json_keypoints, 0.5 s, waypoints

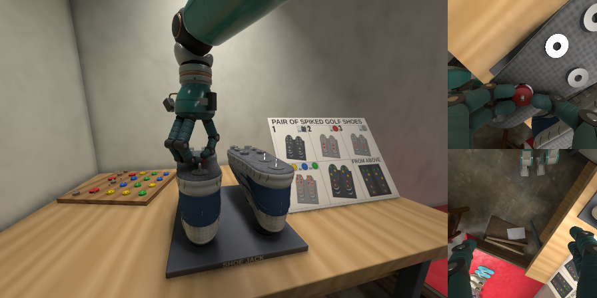R 412 -152 346, 0 0 -100, 1 100 0, 126, tips 0 -75 146, 12 74 147, -12 74 147. L 340 315 173, 0 0 -100, 97 26 0, 18, tips 0 19 129, 12 -17 131, -12 -16 131. Base. Head 46 11. Camera 171 67 258, 68 70 -19, 72 -70 0
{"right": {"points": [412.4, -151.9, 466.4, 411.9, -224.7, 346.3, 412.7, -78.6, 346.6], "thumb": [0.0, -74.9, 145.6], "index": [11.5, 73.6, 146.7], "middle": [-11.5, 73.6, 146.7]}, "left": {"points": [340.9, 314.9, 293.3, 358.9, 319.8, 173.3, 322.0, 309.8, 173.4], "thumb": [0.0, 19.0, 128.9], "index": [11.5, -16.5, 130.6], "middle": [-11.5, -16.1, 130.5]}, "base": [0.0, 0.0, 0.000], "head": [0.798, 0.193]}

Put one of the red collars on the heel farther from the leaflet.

{"right": {"points": [412.5, -151.7, 466.6, 412.0, -224.5, 346.4, 412.8, -78.4, 346.8]}, "left": {"points": [340.9, 315.0, 291.9, 362.7, 321.0, 171.8, 317.7, 308.8, 172.0], "thumb": [0.0, 24.1, 129.2], "index": [11.5, -21.4, 130.7], "middle": [-11.5, -21.0, 130.6]}, "base": [0.1, 0.0, 0.000]}
